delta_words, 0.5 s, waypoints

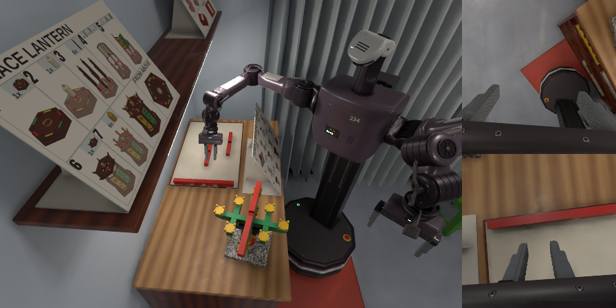R -125 867 880, -5 90 -42, -99 1 13, 30. L 413 627 324, 0 100 -1, -70 1 71, 110. Base. Camera 1806, -2 69 72, 100 3 0

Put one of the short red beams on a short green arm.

R left 34 down 68 away 132 ccw 2 L right 0 tipaway 0 B500500500
